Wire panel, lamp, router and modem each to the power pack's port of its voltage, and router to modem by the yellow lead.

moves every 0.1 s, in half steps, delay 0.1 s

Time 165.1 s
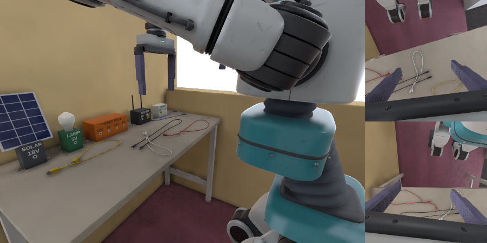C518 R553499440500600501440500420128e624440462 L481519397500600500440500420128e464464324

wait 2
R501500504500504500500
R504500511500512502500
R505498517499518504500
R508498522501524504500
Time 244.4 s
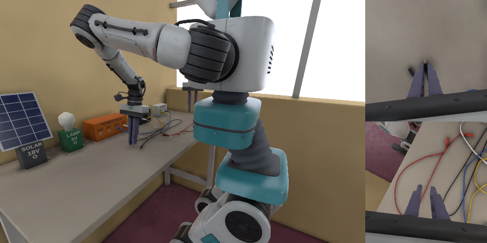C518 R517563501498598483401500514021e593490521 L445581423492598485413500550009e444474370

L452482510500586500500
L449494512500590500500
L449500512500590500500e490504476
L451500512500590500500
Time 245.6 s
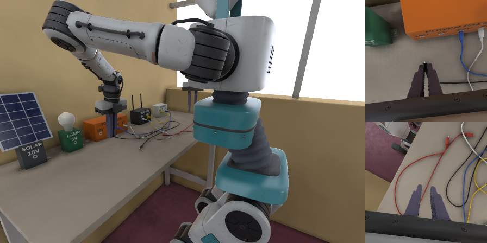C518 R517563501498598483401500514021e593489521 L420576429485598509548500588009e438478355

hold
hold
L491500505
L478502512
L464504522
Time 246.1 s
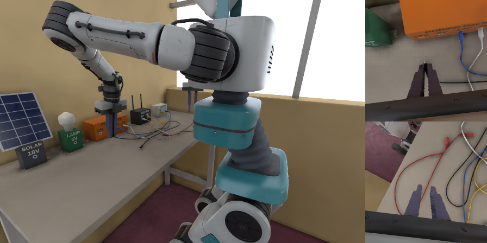C518 R517563501498598483401500514021e593489521 L420576429485598509548500588009e438478355

L452506528
L455504527500500502500
L464502520
L478500512
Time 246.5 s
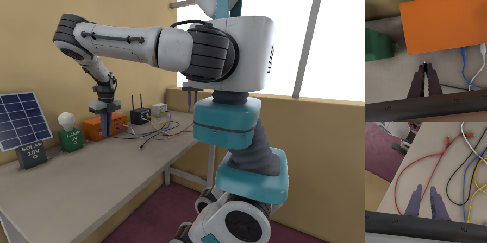C518 R517563501498598483401500514021e593489521 L411577434485599508548500588009e439483361

L484500509
L486500508
L486500508502500502500
L485500507503500505500
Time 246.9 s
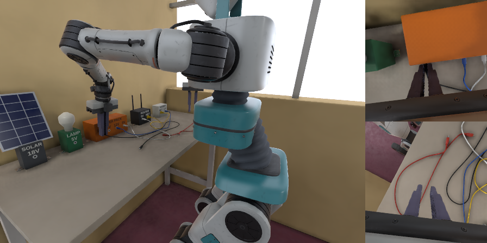C518 R517563501498598483401500514021e593489521 L407577436485599508548500588009e439485364

L484500509
L489500506501500504500
hold
hold
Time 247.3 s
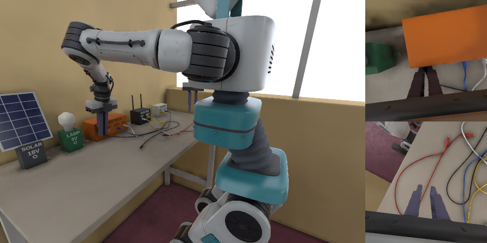C518 R517563501498598483401500514021e593489521 L406577437484598508548501588009e440485365

L495500503502500500500
L500500500500500498512
L502500498
hold
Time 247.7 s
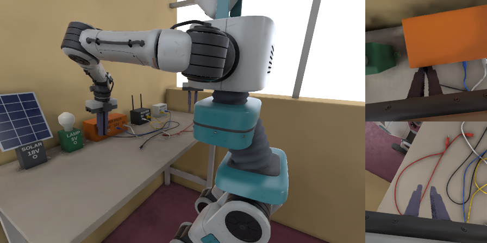C518 R517563501498598483401500514021e593489521 L406577437485599508548500588009e439485365

hold
hold
L507492495
L518482491500498500500
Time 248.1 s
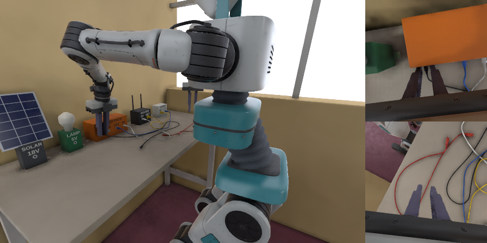C518 R517563501498598483401500514021e593489521 L406577437485598508548500588021e439485364

L538470482500482500500e499462482
L559466478500464500500e505446485
L569478479500440500500
L570496484500420498500
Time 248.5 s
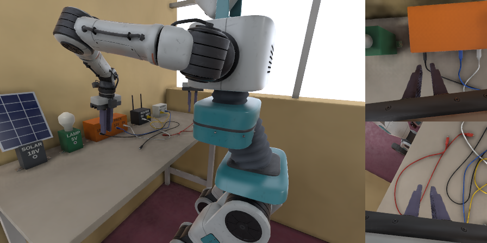C518 R517563501498598483401500514021e593489521 L414572433483598506536500593021e439477361

L571504488500410498500
L569504488500408498500
L569504488498408500500
L569504488498408500500
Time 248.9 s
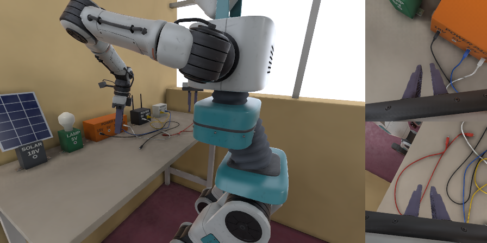C518 R517563501498598483401500514021e593489521 L430571430483598496473500596021e442472366

L571504488500410500500e517484529
L569506488500414498500e516484523
L559508490500434498500e511492516
L546510492500454500500
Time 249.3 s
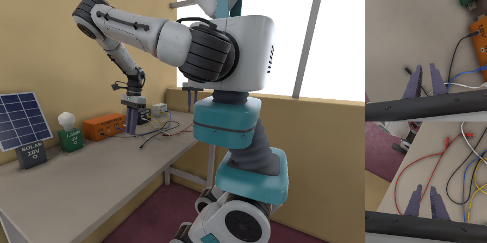C518 R517563501498598483401500514021e593489521 L445572428490598486419500559021e446469372

L546512492500464498500e519480521
L542514491500470498500e555438548
L532512493500476500500e568434554
L521508496500484502500e552458539
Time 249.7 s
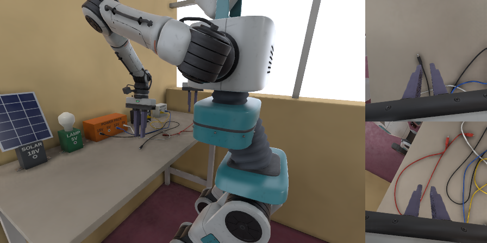C518 R517563501498598483401500514021e593489521 L455575426495599484405501532021e452462378

Le525484519
hold
L500500500500500498500
R500500500
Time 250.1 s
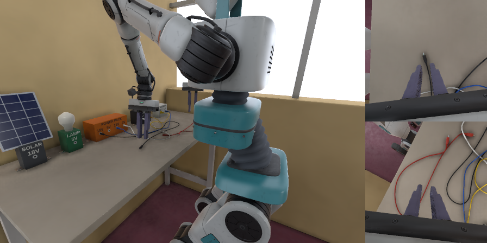C518 R517563501498598483401500514021e593489521 L458576425495598483403500525021e459456384

hold
L498502498
L497510491
L497520483
